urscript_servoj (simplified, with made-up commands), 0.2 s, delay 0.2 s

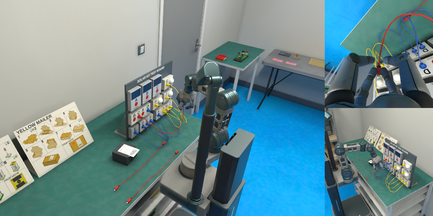R joints 105 -89 -13 113 16 58 -38, 341 -316 258, 31 -24 -92, 95 15 28, 28, tips 0 -29 157, 29 0 157, 0 18 159, -19 0 159. Torso joints 586. Base. Camera -444 1044 1214, 49 -69 -53, -80 -60 4
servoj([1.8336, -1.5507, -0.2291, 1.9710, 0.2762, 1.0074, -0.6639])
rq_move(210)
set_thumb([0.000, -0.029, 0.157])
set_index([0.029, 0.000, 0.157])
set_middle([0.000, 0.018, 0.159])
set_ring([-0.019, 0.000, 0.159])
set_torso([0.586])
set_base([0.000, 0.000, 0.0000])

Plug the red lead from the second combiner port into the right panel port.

servoj([1.7723, -1.4228, -0.1448, 1.7896, 0.0692, 1.0181, -0.7845])
rq_move(233)
set_thumb([0.000, -0.029, 0.158])
set_index([0.028, 0.000, 0.158])
set_middle([0.000, 0.004, 0.152])
set_ring([-0.003, 0.000, 0.152])
set_base([0.000, 0.000, -0.0004])
